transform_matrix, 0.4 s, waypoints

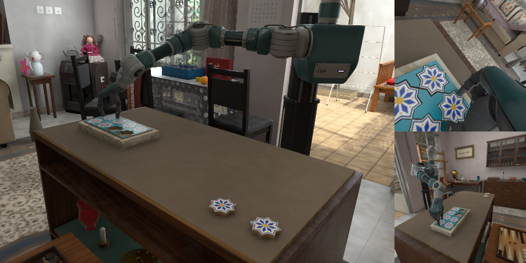R 64 -845 880, 0 0 -100, -37 -93 0, 34, tips 15 13 124, 15 79 125, 7 45 63, -10 42 56, -22 42 51. Base. Camera 1244 -551 1229, -94 5 -33, 4 100 3
matrix: 0.931 -0.366 -0.001 0.064 -0.366 -0.931 -0.002 -0.845 0.000 0.003 -1.000 0.880; gripper: 0.034; thumb: 0.015 0.013 0.124; index: 0.015 0.079 0.125; middle: 0.007 0.045 0.063; ring: -0.010 0.042 0.056; little: -0.022 0.042 0.051
base: 0.000 0.000 0.000

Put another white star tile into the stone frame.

matrix: 0.930 -0.369 -0.002 0.071 -0.369 -0.930 0.000 -0.840 -0.002 0.000 -1.000 0.893; gripper: 0.045; thumb: 0.015 0.006 0.124; index: 0.015 0.087 0.125; middle: 0.007 0.045 0.069; ring: -0.010 0.040 0.062; little: -0.021 0.039 0.056
base: -0.001 -0.001 -0.001
